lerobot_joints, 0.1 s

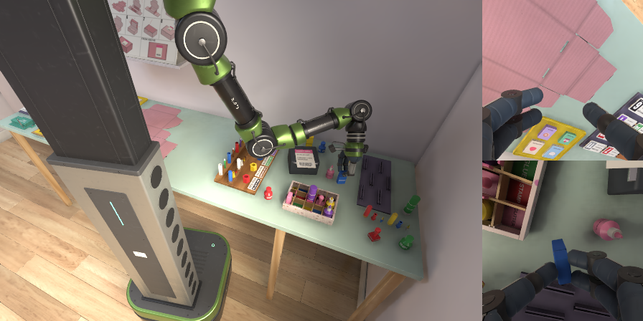R joints 69 19 88 -38 -110 -91, 207 -695 108, 6 1 -100, 98 17 6, 9, tips 0 -12 144, 12 13 146, -12 14 146. L joints 18 -8 132 -50 -101 -108, 378 427 194, 17 23 -96, -28 94 17, 39, tips 0 29 145, 12 -27 146, -12 -27 146. Torso joints 651. Base. Camera -541 -443 792, 73 15 -67, 19 -98 -1
{"right_j1.pos": 68.6, "right_j2.pos": 19.1, "right_j3.pos": 88.1, "right_j4.pos": -38.4, "right_j5.pos": -110.4, "right_j6.pos": -91.4, "right_grip.pos": 7, "right_thumb_x.pos": 0.0, "right_thumb_y.pos": -12.3, "right_thumb_z.pos": 143.6, "right_index_x.pos": 11.5, "right_index_y.pos": 12.8, "right_index_z.pos": 145.8, "right_middle_x.pos": -11.5, "right_middle_y.pos": 14.1, "right_middle_z.pos": 145.6, "left_j1.pos": 18.0, "left_j2.pos": -7.6, "left_j3.pos": 131.5, "left_j4.pos": -50.3, "left_j5.pos": -100.8, "left_j6.pos": -108.3, "left_grip.pos": 31, "left_thumb_x.pos": 0.0, "left_thumb_y.pos": 28.7, "left_thumb_z.pos": 145.2, "left_index_x.pos": 11.5, "left_index_y.pos": -27.4, "left_index_z.pos": 146.1, "left_middle_x.pos": -11.5, "left_middle_y.pos": -27.4, "left_middle_z.pos": 146.1, "t1.pos": 651.5, "forward.pos": 0.0, "left.pos": 0.0, "turn_left.pos": 0.0}

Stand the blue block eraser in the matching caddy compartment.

{"right_j1.pos": 68.8, "right_j2.pos": 16.3, "right_j3.pos": 98.9, "right_j4.pos": -39.9, "right_j5.pos": -108.4, "right_j6.pos": -99.6, "right_grip.pos": 0, "right_thumb_x.pos": 0.0, "right_thumb_y.pos": 2.7, "right_thumb_z.pos": 136.7, "right_index_x.pos": 11.5, "right_index_y.pos": -0.6, "right_index_z.pos": 140.4, "right_middle_x.pos": -11.5, "right_middle_y.pos": 1.3, "right_middle_z.pos": 140.5, "left_j1.pos": 18.1, "left_j2.pos": -7.6, "left_j3.pos": 131.5, "left_j4.pos": -50.3, "left_j5.pos": -100.7, "left_j6.pos": -108.3, "left_grip.pos": 31, "left_thumb_x.pos": 0.0, "left_thumb_y.pos": 29.0, "left_thumb_z.pos": 145.3, "left_index_x.pos": 11.5, "left_index_y.pos": -27.8, "left_index_z.pos": 146.2, "left_middle_x.pos": -11.5, "left_middle_y.pos": -27.8, "left_middle_z.pos": 146.2, "t1.pos": 651.4, "forward.pos": -0.1, "left.pos": 0.0, "turn_left.pos": 0.0}
